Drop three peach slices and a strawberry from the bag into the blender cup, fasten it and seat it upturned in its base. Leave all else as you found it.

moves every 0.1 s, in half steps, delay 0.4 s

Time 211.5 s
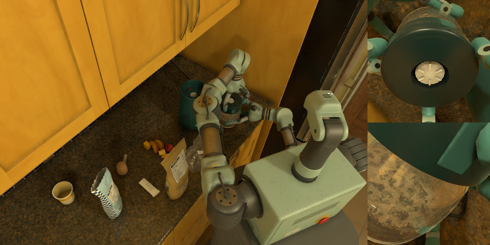C552 R561783495406516531531500595102t500408641i533527648m467526648e632788409 L558761489500600500449500414097t500558647i549473646m451472646e524707426

hold
hold
hold
hold
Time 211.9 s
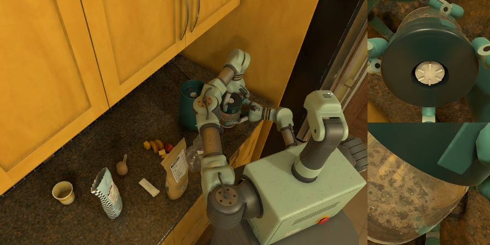C552 R561783495406516531531500595102t500408641i533527648m467526648e632788409 L558761489500600500449500414097t500558647i549473646m451472646e524707426

hold
hold
L499502496502540501500
L499506496502580501500i461519490m538523490
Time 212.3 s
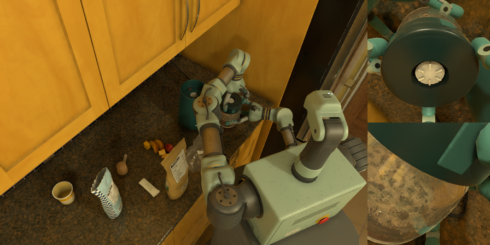C552 R561783495406516531531500595102t500408641i533527648m467526648e632788409 L558761489500600500449500414097t500558647i549473646m451472646e524707426

L499506496502614501500
L499502496500628500500
L499502496500632500500
L497502495500634500500
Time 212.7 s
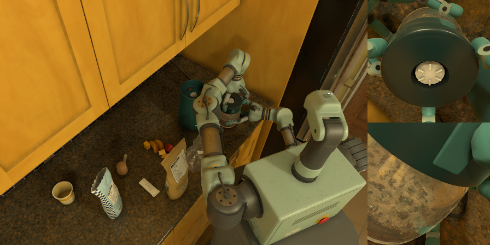C552 R561783495406516531531500595102t500408641i533527648m467526648e632788409 L558761489500600500446500416097t500558647i549473646m451472646e524707426

L497502495500634500500
L497502495501636498500
L497502495501636498500
L497502495500636500500i463521490m539522490
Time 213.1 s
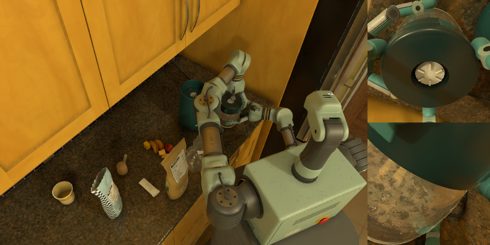C552 R561783495406516531531500595102t500408641i533527648m467526648e632788409 L558762489500600500404500474097t500558647i548472646m451472646e524705426

L497502495500634500500
L497502495500634500500
L497502495500634500500
L497502495500634500500
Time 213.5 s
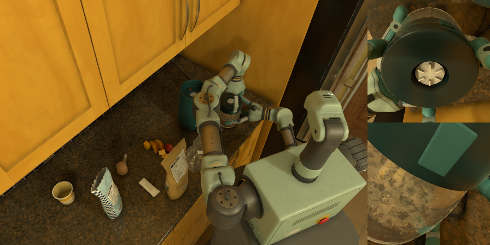C552 R561783495406516531531500595102t500408641i533527648m467526648e632788409 L558762488500600501411500545097t500558647i548472646m451472646e523703426

L497502495499634502500e510500503
L497502497499634502500
L497502497499636502500
L497502497499636502500
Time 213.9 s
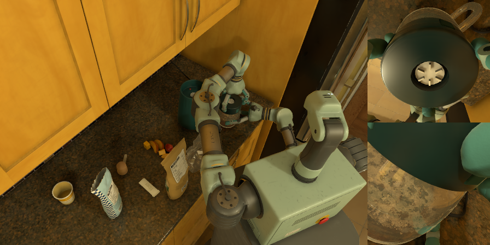C552 R561783495406516531531500595102t500408641i533527648m467526648e632788409 L558762488500600501463499593097t500558647i548472646m451472646e522701426

L497502497499636502500
L497502497499634502500
L497502497499634502500
L497502497502634501500
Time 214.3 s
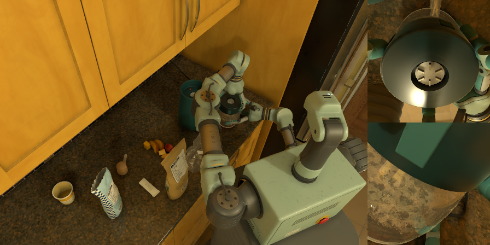C552 R561783495406516531531500595102t500408641i533527648m467526648e632788409 L557762488501600501535499594097t500558647i548472646m451472646e522700426

L497502497502634501500
L497502495502634501500
L497502497501636502500
L499502498501628502500
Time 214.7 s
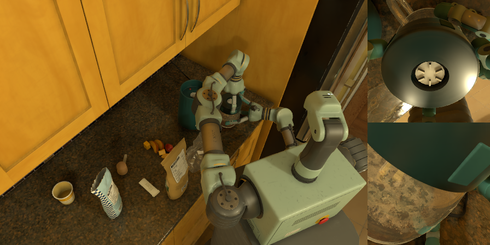C552 R561783495406516531531500595102t500408641i533527648m467526648e632788409 L557762489501600500588499547097t500558647i548472646m451472646e523698426

L499502498501594502500
L497502495502556501500t500470496i465522490m541519490
Li467524491m543516490
Li469525491m544515490
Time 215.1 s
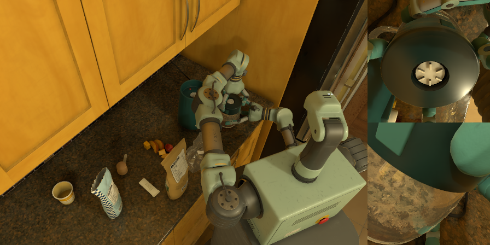C552 R561783495406516531531500595102t500408641i533527648m467526648e632788409 L557762489501600500597499476097t500558647i548472646m451473646e523697426

hold
L497502495i469526491m545514490
hold
Li469527491m545513490
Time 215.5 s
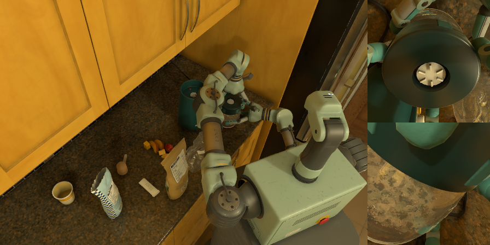C552 R561782495407516533533500594102t500408641i533527648m467526648e631788408 L557762489501600500586499449097t500558647i545470646m448476646e524696426

hold
hold
hold
Li469527490m545513489
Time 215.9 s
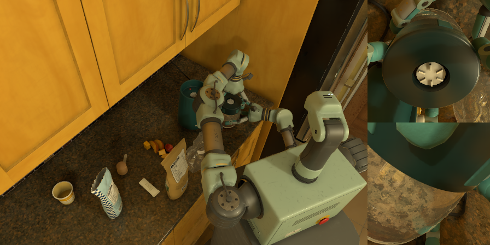C552 R561783495407516533533500594102t500408641i533527648m467526648e631788408 L557762489501600500586499449097t500558647i545471646m448475646e524696426

hold
Li469528490m546512489
hold
hold
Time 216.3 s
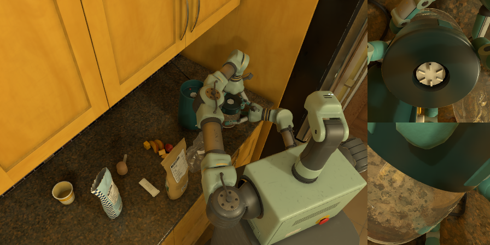C552 R561783495407516533534500594102t500408641i533527648m467526648e631788408 L557762489501600500586499449097t500558647i546471646m449474646e524696426

hold
hold
hold
hold
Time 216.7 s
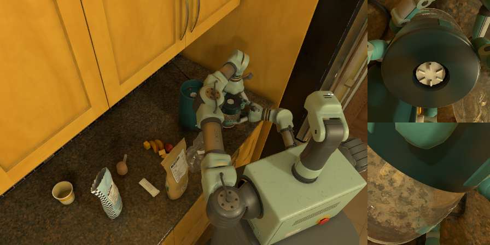C552 R561783495407516533534500594102t500408641i533527648m467526648e631788408 L557762489501600500586499449097t500558647i547472646m450474646e524696426

Li469528490m545512489
hold
hold
L497502495502518501500i469528490m545511490
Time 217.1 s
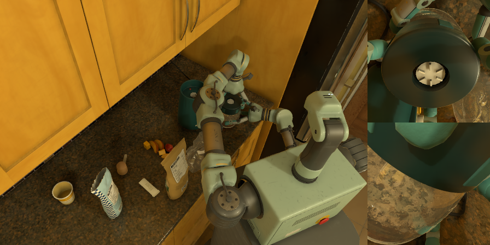C552 R561783495407516533534500594102t500408641i533527648m467526648e631788408 L557762489501600500586499449097t500558647i547472646m450474646e524696426

L497502495502528501500
L497502495502536501500
L497502495502538501500
L497502495502532501500
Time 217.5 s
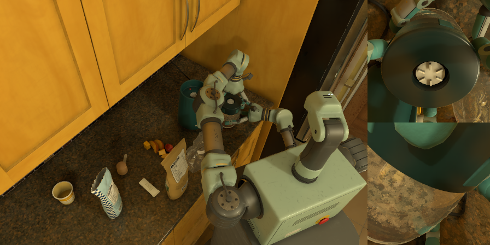C552 R561783495407516533534500594102t500408641i533527648m467526648e631788408 L557762489501600500586499449097t500558647i547472646m450473646e524696426

hold
Lt499470496i469530489m546510489
hold
hold
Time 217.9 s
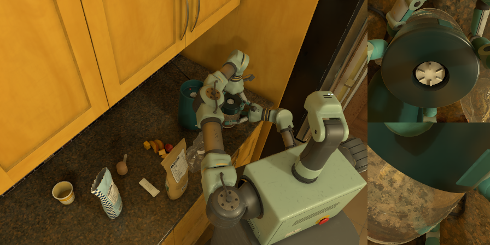C552 R561783495407516534534500594102t500408641i533527647m467526648e631788408 L557762489501600500579499438097t500558647i547472646m450473646e524696426

hold
hold
hold
hold
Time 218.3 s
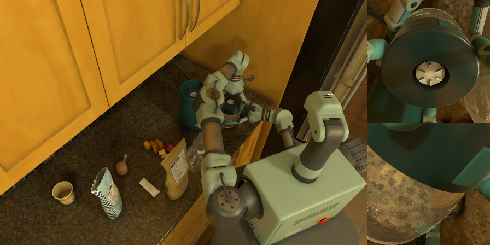C552 R561783495407516534535500594102t500408641i533527647m467526648e631789407 L557762489501600500577499436097t500558647i548472646m450473646e524696426

hold
hold
hold
Lt499470496i470531489m546509489
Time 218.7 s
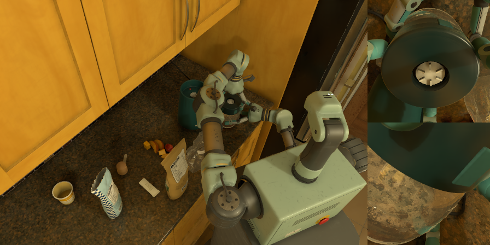C552 R561783495407516534535500594102t500408641i533527647m467526648e631789407 L557762489501600500577499436097t500558647i548472646m450473646e525696426

hold
hold
hold
hold
